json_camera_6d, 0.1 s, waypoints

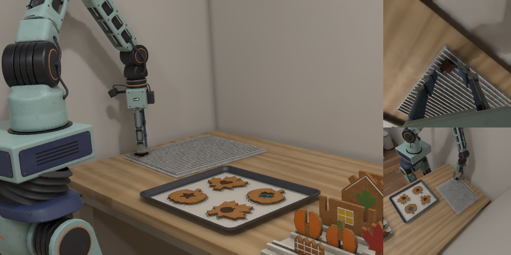R -157 51 1799, 7 97 23, 0 -23 97, 60. Base. Camera 1335, -7 -97 -23
{"arm": {"position": [-0.157, 0.051, 1.799], "rotation": [-0.998, 0.065, 0.020, 0.005, -0.231, 0.973], "gripper": 0.060}, "base": [0.000, 0.000, 0.000]}

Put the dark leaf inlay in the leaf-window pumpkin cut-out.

{"arm": {"position": [-0.155, 0.056, 1.801], "rotation": [-0.998, 0.070, -0.003, -0.019, -0.231, 0.973], "gripper": 0.060}, "base": [0.000, 0.000, 0.000]}
